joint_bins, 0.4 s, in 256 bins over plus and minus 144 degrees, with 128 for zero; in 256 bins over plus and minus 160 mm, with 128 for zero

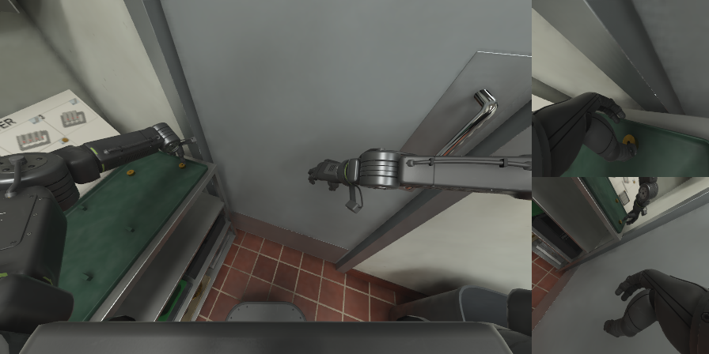R joints 109 62 -124 132 48 -43 28, 459 -174 141, 28 -20 -94, 58 82 0, 42, tips 12 12 105, 20 67 105, 5 66 105, -8 34 56, -18 33 50. L joints 83 43 -105 67 55 -52 72, 665 350 52, 0 0 -100, -87 -48 0, 42, tips 12 -12 104, 20 -66 105, 6 -66 106, -8 -34 55, -18 -33 50. Torso joints 790. Base. Head 0 50. Camera 131 0 575, 63 0 -77, 0 -100 0

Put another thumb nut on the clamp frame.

128 128 128 128 128 128 128 133 128 128 128 128 128 128 128 128 128 128 128 128 128 128 128 126 129 128 129 126 130 129 132 128 128 128 128 128 128 128 128 128 128 128 128 128 128 128 128 128 128 128 128 128
